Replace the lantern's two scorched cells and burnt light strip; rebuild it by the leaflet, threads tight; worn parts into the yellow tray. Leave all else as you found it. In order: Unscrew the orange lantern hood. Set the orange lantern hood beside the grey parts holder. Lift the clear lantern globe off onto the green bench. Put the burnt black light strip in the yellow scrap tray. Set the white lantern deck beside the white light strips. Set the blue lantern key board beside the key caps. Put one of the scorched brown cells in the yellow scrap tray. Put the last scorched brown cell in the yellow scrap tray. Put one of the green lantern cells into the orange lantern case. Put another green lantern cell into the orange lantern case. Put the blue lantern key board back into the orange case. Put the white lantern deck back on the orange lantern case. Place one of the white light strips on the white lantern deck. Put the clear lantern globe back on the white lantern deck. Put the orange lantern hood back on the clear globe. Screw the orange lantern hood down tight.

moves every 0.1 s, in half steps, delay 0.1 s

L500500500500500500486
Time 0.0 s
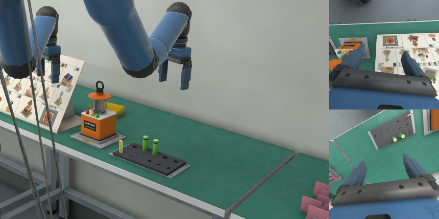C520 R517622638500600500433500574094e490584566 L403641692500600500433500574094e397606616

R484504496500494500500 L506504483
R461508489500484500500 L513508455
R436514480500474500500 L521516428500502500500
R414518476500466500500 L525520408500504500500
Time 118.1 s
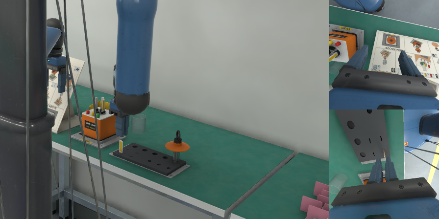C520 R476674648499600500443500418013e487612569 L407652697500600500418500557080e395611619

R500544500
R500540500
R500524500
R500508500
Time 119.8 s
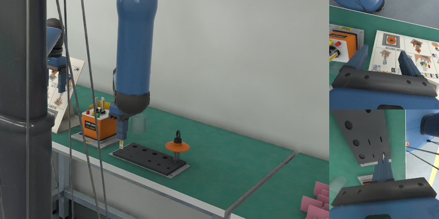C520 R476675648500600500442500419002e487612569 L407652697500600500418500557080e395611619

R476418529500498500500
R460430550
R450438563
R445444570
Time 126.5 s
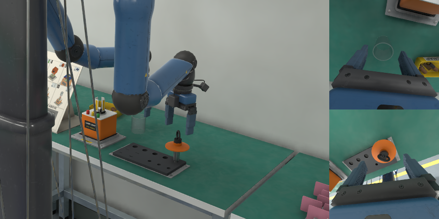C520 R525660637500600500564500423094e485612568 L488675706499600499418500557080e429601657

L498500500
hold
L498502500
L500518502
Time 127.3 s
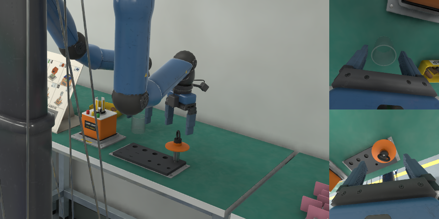C520 R525660637500600499564500423094e485612568 L489684708500600500418500557080e432599659

hold
hold
L500498498500500498475
hold
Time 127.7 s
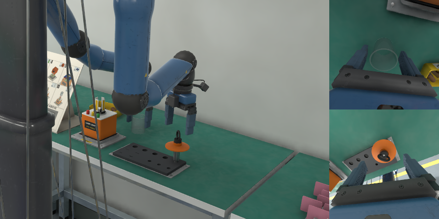C520 R525660637500600500564500423094e486612568 L489687708500600500418500557080e433598660

L498500500
hold
hold
L500500500
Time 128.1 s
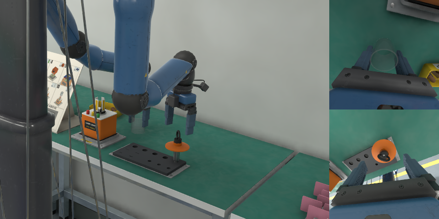C520 R525660637500600500564500423094e485612568 L489687708501600500418501557058e432598659

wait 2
L500472500
L498444498
L485422490
L472408483
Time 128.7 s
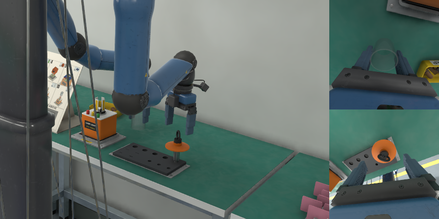C520 R525660637500600499564500423094e486612568 L489683708501600500418501557058e430600658

L459408475500500502500
L449412468
L444416465
L442420463
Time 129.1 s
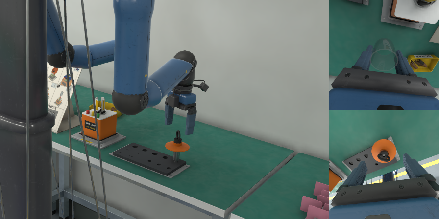C520 R525660637500600499564500423094e486612568 L482664704501600501418500557058e420606650

L435432458
L427446453
L420468448500500500500
L420486448502500498500
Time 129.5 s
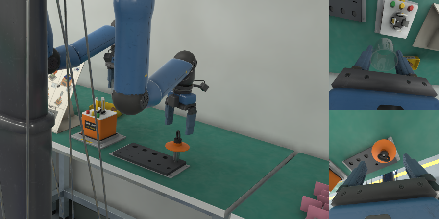C520 R525660637500600499564500423094e485612568 L466646694501600501418500557058e410610641

L436500460500500500500
L459508475498500504500
L481506488
hold
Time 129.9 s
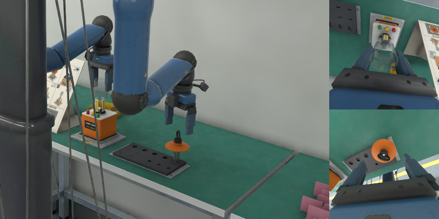C520 R525660636500600500564500423094e485612568 L453645686501600501418500557058e399611631

hold
hold
R500520500502498500500 L500528500
R500542500 L500554498
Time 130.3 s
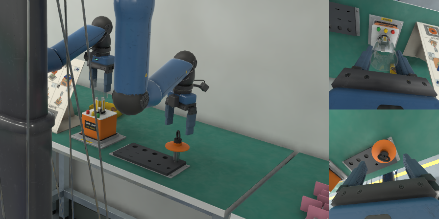C520 R525660637500600499564500423094e486612568 L452645685500600500418500557058e398612631

R500556500 L500558498498500500500
R500560500 L502552500
R500556500 L502542500
R500546500 L500528500
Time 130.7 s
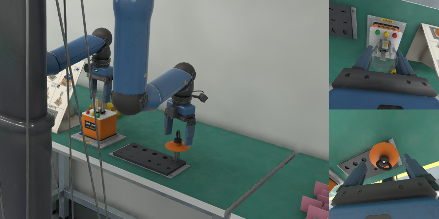C520 R525670637500600500565500424094e485612567 L452656685500600499418500557058e397612629

R500526500 L498514500
hold
hold
R500498500500500500479
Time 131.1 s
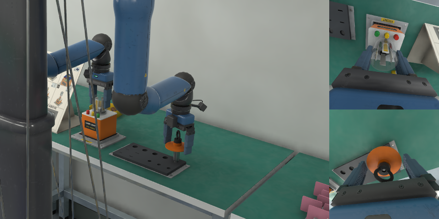C520 R525678637500600500565500424094e485612568 L453661685500600500418500557058e396612629

hold
hold
hold
hold
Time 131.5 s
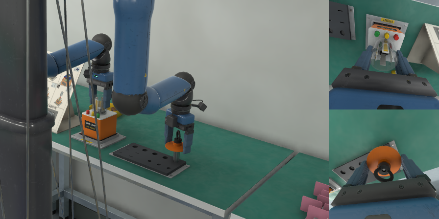C520 R525678637500600500565500424083e485612568 L452661685500600500418500557058e396612629

hold
hold
hold
L500502500500500500522
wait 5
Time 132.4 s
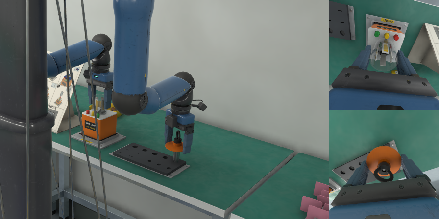C520 R525678637500600500565500424083e485612568 L452661685500600500418500557072e396612629

hold
hold
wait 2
R500472500 L500470500
R496444503 L498444500
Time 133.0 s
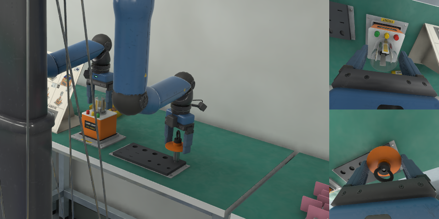C520 R525677637500600500565500424083e485612568 L452661685500600500418500557080e396612629

R478434514500492500500 L484440502
R459434525500484500500 L463452504
R439442541500476500500 L433472508
R423452551500470500500 L408490515
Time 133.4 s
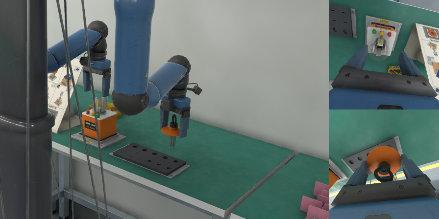C520 R519663641500600501571500429083e485612568 L447649685501600500418500558080e396612628

R415456554500470500500 L395498522
R415454554500470502500 L392500525
R417454554500468502500 L393500532
R417456554500468502500 L395500538
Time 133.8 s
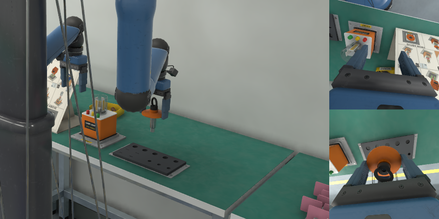C520 R503655651501600500584500445083e487611574 L427648690501600499418501557080e392611621

R417456554500468500500 L396500544
R417456556502468500500 L400502546
R414456558506468501500 L413502540
R414456558510468501500 L432500530502500502500
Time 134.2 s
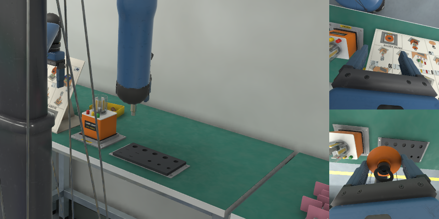C520 R483644665501600501595500470083e486610586 L403648700501600499418501557080e395611622

R417456556510468501500 L462500516
R421458553508470503500
R434470542504476502500
R445482536502480500500
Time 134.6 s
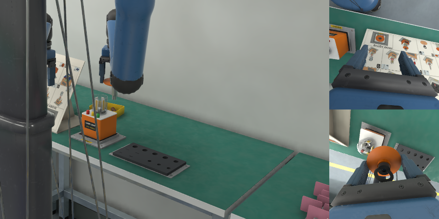C520 R465635677499600507600502493083e481607599 L396648703500600500418500557080e396612626

R452490530498482500500
R454498527494484499500 L500500502
R465516520490488497500
R476534513490492497500
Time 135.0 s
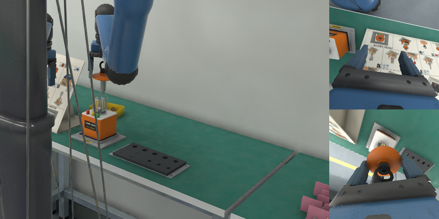C520 R454634683499600504600501506083e476603608 L396648703500600500418500557080e396612626

R489548507
R498552500498500500500
R502552496
R502546498
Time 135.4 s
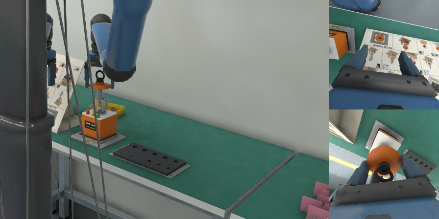C520 R452643685500600500600500508083e474601610 L396649703500600500418500557080e396612626

R500526500
R500506500
hold
hold
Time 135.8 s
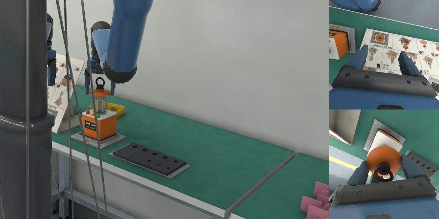C520 R452650685500600500600500508083e475602609 L396648703500600500418500557080e396612626

R500498500
R500498500502500500500
R498500502
R498506500
R500510500
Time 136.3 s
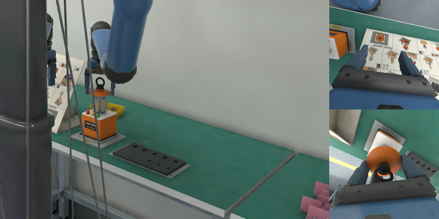C520 R452650685500600501600500508083e475602608 L396648703500600500418500557080e396612626

R500510500
R500506500
hold
hold
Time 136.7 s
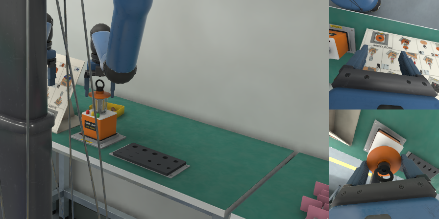C520 R452652685500600500600500508083e475602608 L396648703500600500418500557080e396612626

R500500500
hold
R500500500500528500500
R500500500500574500500
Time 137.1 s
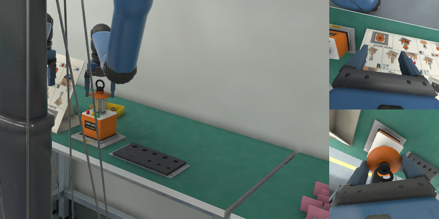C520 R452652685500600501600500505083e475602608 L396648703500600500418500557080e396612626

R500500500500602500500
R500500500500608502500
R500500500500610502500
R500500500500610502500
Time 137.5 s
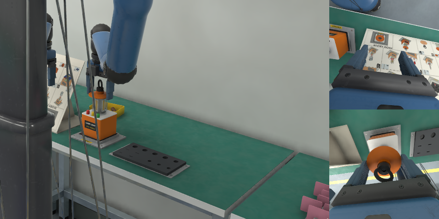C520 R452652685500600501583501444083e475602608 L396648703500600500418500557080e396612626

R500500500500610502500
R500500500500610502500
R500500500502610502500
R500500500502612502500
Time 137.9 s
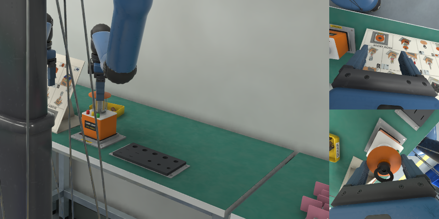C520 R452652685500600500514501401083e475602608 L396648703500600500418500557080e396612626

R500500500500610502500
R500500500500610500500
R500500500500610500500
R500500498500610502500
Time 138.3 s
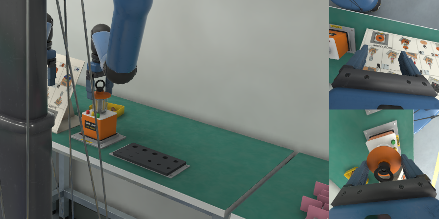C520 R452652685500600501428500430083e475602608 L396648703500600500418500557080e396612626

R500500498500610502500
R500500498500612502500
R500500498500612502500
R498500498500610502500
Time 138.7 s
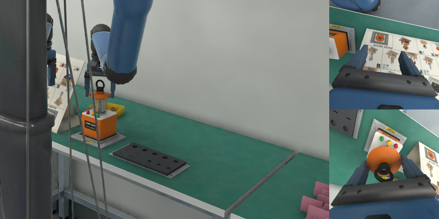C520 R452652685500600501400500497083e475602608 L396648703500600500418500557080e396612626

R498500500500610502500
R500500500500610502500
R500500500502610504500
R500500500502610502500
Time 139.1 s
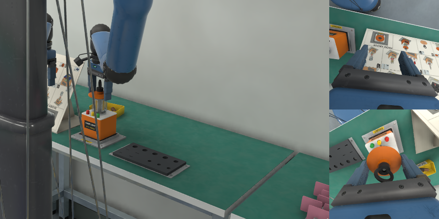C520 R452652685501600501439500579083e475602608 L396648703500600500418500557080e396612626

R500500500502610502500
R500500500502610502500
R500500500502610502500
R500500500502610502500
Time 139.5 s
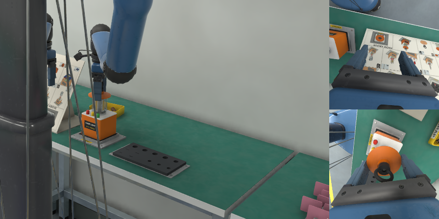C520 R452652685500600500517500598083e475602608 L396648703500600500418500557080e396612626

R500500500502610500500
R500500500502610500511
R500500500502582500500
R500500500502538500500
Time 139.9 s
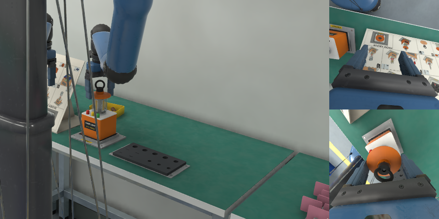C520 R452652685500600500583500556083e475602608 L396648703500600500418500557080e396612626

hold
hold
R500500500500470498500
R500500500500426498500
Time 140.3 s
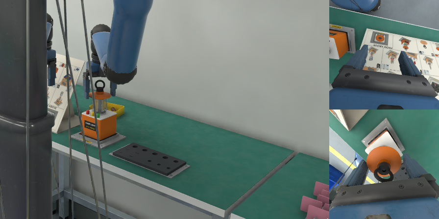C520 R452652685500600501586500550094e475602608 L396648703500600500418500557080e396612626

R500500500500398500500
R500500500500390500500
R500500500500388498500
R500498500500390498500
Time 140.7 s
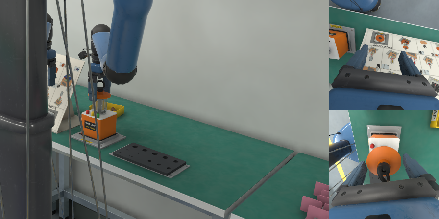C520 R452652685500600501528499596094e475602608 L396648703500600500418500557080e396612626

R500498500500390498500
R500500500500390500500
R500500500500390500500
R500500500500390498500
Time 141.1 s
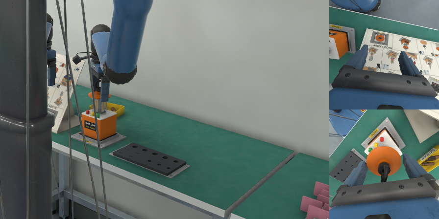C520 R452652685500600501448499585094e475602608 L396648703500600500418500557080e396612626

R500500500500390498500
R500500498500390498500
R500498498500390500500
R500498500500390500500
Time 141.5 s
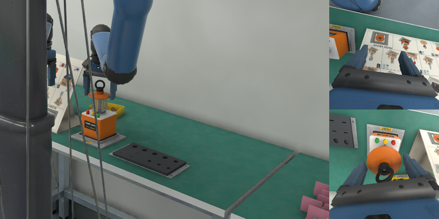C520 R452652685500600502402500518094e475602608 L396648703500600500418500557080e396612626

R500500500500390498500
R500500500500390498500
R500500500500390498500
R500500500500388498500
